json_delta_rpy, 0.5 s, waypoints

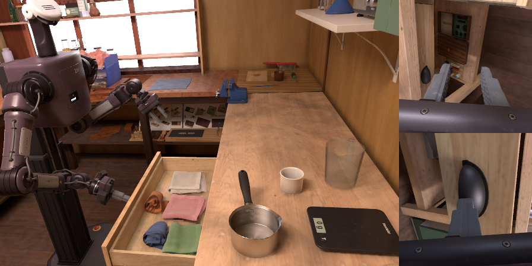R 342 -173 772, 91 -1 -41, 41 -1 91, 0. L 420 230 970, 58 0 -82, -82 1 -58, 40. Base. Camera 825 -1131 1514, -14 90 -42, 99 12 -7

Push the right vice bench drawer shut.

{"right": {"position": {"x": 4.1, "y": -0.2, "z": 0.2}, "rotation": {"roll": -0.1, "pitch": 0.1, "yaw": 0.0}}, "left": {"position": {"x": -0.1, "y": -0.1, "z": 0.2}}, "base": {"forward": -0.1, "left": 0.0, "turn_left": 0.0}}
